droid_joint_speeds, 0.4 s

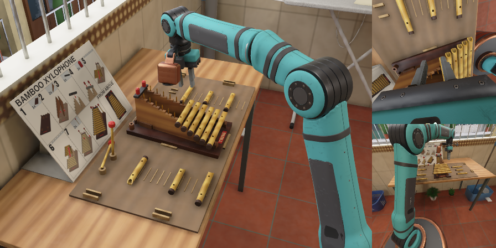R joints 46 20 78 -5 90 -124, 583 -565 933, -15 4 -99, -97 20 15, 32. Camera 432 609 1646, 10 -79 -60, -99 -13 0

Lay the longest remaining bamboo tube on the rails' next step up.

[0.16, 0.34, -0.38, 0.00, 0.00, -0.16, 0.71]
